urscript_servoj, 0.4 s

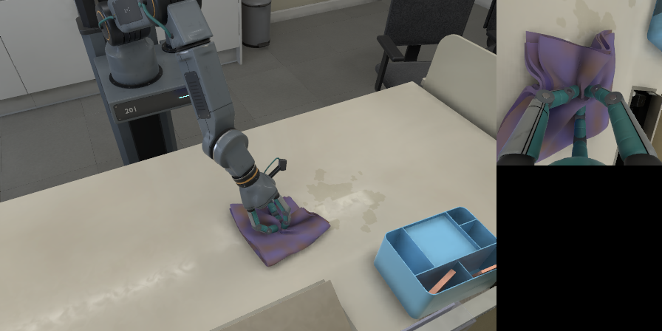R joints -10 58 93 78 21 -59, 680 186 19, 37 37 -85, 91 -31 26, 9, tips 0 -7 145, 8 10 147, -14 10 141. Torso joints 498. Camera 1159 -114 768, -65 29 -70, 42 91 0
servoj([-0.1722, 1.0100, 1.6296, 1.3619, 0.3617, -1.0290])
rq_move(239)
set_thumb([0.000, -0.007, 0.145])
set_index([0.008, 0.010, 0.147])
set_middle([-0.014, 0.010, 0.141])
set_torso([0.498])

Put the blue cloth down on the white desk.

servoj([-0.0558, 0.9745, 1.7466, 1.5348, 0.3694, -1.2575])
rq_move(200)
set_thumb([0.000, 0.023, 0.122])
set_index([-0.030, -0.018, 0.107])
set_middle([0.010, -0.006, 0.123])
